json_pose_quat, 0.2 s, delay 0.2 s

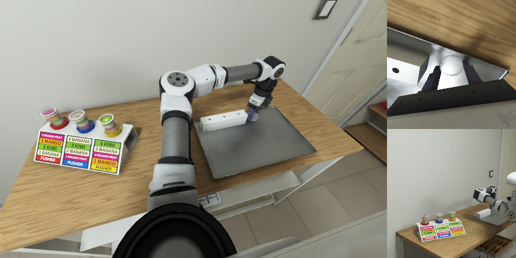R 670 -421 20, 1 0 -100, 55 -84 1, 53. Base. Head -15 49. Camera 245 -20 506, 63 -17 -75, -26 -97 0
{"arm": {"position": [0.670, -0.421, 0.020], "rotation": [0.003, 0.959, 0.285, 0.003], "gripper": 0.053}, "base": [0.000, 0.000, 0.000], "head": [-0.265, 0.853]}

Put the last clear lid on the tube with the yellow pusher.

{"arm": {"position": [0.669, -0.409, 0.084], "rotation": [0.004, 0.959, 0.285, 0.002], "gripper": 0.049}}
